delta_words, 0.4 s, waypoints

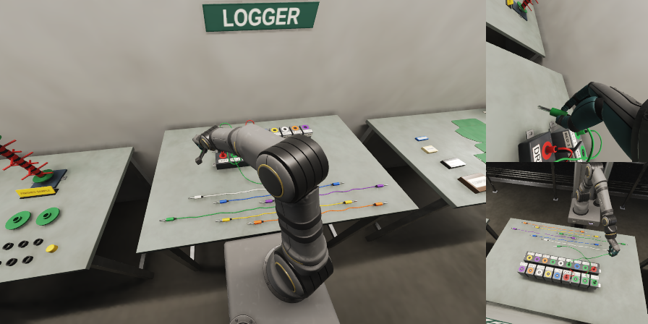R -170 516 497, 2 97 25, -71 -17 68, 3, tips 13 29 104, 14 51 105, 6 38 53. Base. Camera 1546, 0 77 64, 100 0 0

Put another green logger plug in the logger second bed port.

R right 86 up 4 away 61 tipaway 17 ccw 13 tipright 19 close 3t501507498i501493498m500499501 B500500500
